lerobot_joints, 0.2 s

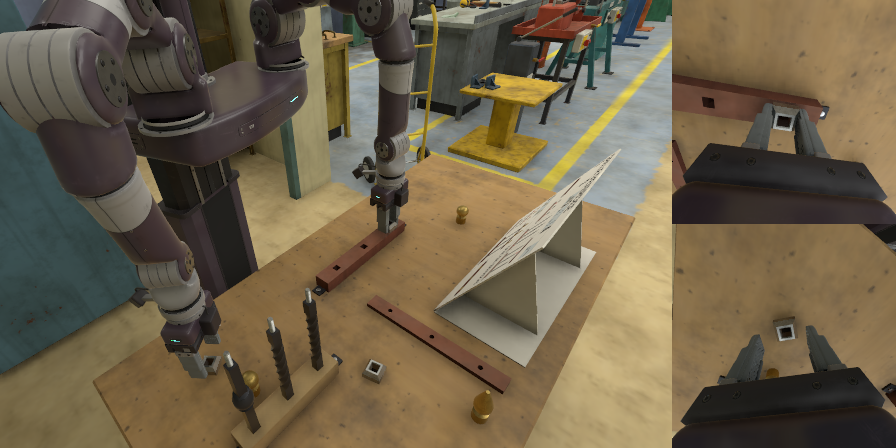R joints 60 52 47 95 0 -15 -79, 182 -400 45, 0 -1 -100, -33 95 -1, 60. L joints -16 60 33 87 -6 0 3, 376 98 43, 0 0 -100, 33 94 0, 33. Torso joints 880. Base. Camera 588 -657 629, -35 72 -60, 92 40 -5
{"right_j1.pos": 59.9, "right_j2.pos": 52.4, "right_j3.pos": 47.2, "right_j4.pos": 95.3, "right_j5.pos": 0.1, "right_j6.pos": -15.5, "right_j7.pos": -79.0, "right_grip.pos": 64, "left_j1.pos": -15.8, "left_j2.pos": 60.3, "left_j3.pos": 33.1, "left_j4.pos": 86.9, "left_j5.pos": -6.5, "left_j6.pos": -0.4, "left_j7.pos": 2.8, "left_grip.pos": 35, "t1.pos": 880.0, "forward.pos": 0.0, "left.pos": 0.0, "turn_left.pos": 0.0}

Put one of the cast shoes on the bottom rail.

{"right_j1.pos": 59.9, "right_j2.pos": 52.4, "right_j3.pos": 47.2, "right_j4.pos": 95.3, "right_j5.pos": 0.1, "right_j6.pos": -15.5, "right_j7.pos": -79.0, "right_grip.pos": 64, "left_j1.pos": -15.8, "left_j2.pos": 60.1, "left_j3.pos": 33.8, "left_j4.pos": 86.4, "left_j5.pos": -6.4, "left_j6.pos": -0.2, "left_j7.pos": 2.6, "left_grip.pos": 51, "t1.pos": 880.0, "forward.pos": 0.0, "left.pos": 0.2, "turn_left.pos": 0.0}
